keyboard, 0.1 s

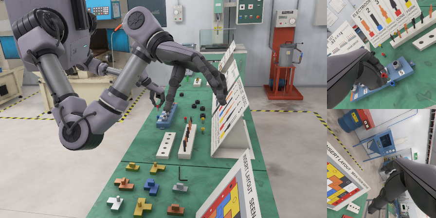R 53 197 514, 1 82 -57, 95 -19 -26, 96, tips 15 -12 123, 26 105 124, 5 106 125, -16 106 122, -40 102 103. L -65 557 1439, -1 100 0, -99 -1 11, 7, tips 14 -32 124, 21 -57 126, 5 -52 124, -12 -41 57, -27 -39 52. Base. Camera 666, -2 38 93, 100 6 0

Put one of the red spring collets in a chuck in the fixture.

L> d10 r2 w22 x7 thumb 0 -1 0
